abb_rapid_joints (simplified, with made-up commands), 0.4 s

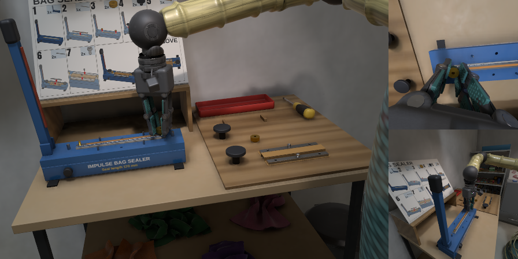R joints 106 37 73 104 -79 -81 -57, 735 -102 94, 0 -1 -100, 86 51 0, 20. Torso joints 534. Base. Camera 80 422 435, 66 -64 -40, -72 -69 -7
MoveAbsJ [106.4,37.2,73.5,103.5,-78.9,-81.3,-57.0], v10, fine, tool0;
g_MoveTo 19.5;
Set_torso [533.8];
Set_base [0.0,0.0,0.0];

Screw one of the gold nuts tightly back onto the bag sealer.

MoveAbsJ [108.8,36.6,70.4,103.6,-77.5,-79.2,-10.9], v40, fine, tool0;
g_MoveTo 0.0;
Set_base [0.0,0.1,0.0];
